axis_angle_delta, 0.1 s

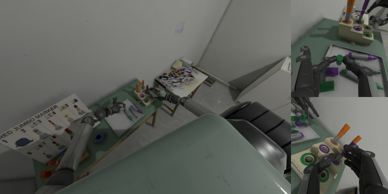R 585 -304 117, 81 57 -18, 52 -53 68, 22, tips 0 -21 145, 23 19 147, 0 19 146, -23 19 147. L 591 -42 80, 43 -70 -57, -85 -52 0, 11, tips 0 15 144, 23 -84 143, 0 -13 146, -23 -88 141. Base. Camera 119 -33 806, 52 -25 -82, -43 -90 0

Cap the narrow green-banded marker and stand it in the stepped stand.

right position: -0.8 1.4 0.1; rotation: -0.90 -0.38 0.22 25.3; thumb: 0.0 0.0 0.0; index: 0.0 -0.1 0.0; middle: 0.0 -0.1 0.0; ring: 0.0 0.0 0.0
left position: -1.5 0.1 1.1; rotation: -0.57 0.39 -0.73 0.7; gripper: 0.0; thumb: 0.0 -2.6 -1.4; index: 0.0 -0.5 -0.4; middle: 0.0 3.9 -2.5; ring: 0.0 0.0 -0.1
base: 0.0 0.0 0.0
